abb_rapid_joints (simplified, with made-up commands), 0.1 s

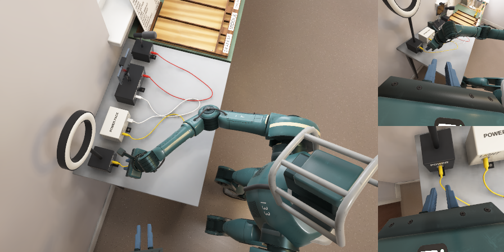R joints 69 6 -67 70 -143 83 53, 626 -2 893, 52 2 -86, 5 -100 1, 22. L joints 62 68 -38 108 -60 67 -34, 465 208 1112, 30 -81 -50, -94 -35 0, 22. Torso joints 353. Base. Camera 381 148 1985, 3 -33 -94, -97 -24 5
T_ROB_R: MoveAbsJ [68.8,6.3,-66.8,70.3,-142.6,82.6,52.8], v10, fine, tool0;
T_ROB_R: g_MoveTo 22.5;
T_ROB_L: MoveAbsJ [61.5,67.9,-38.0,107.7,-59.7,66.5,-34.3], v10, fine, tool0;
T_ROB_L: g_MoveTo 21.8;
Set_torso [353.3];
Set_base [0.0,0.0,0.0];

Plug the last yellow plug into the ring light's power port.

T_ROB_R: MoveAbsJ [68.8,11.4,-65.8,84.0,-138.2,87.9,50.5], v600, fine, tool0;
T_ROB_R: g_MoveTo 59.5;
T_ROB_L: g_MoveTo 22.3;
Set_base [0.1,0.0,0.0];
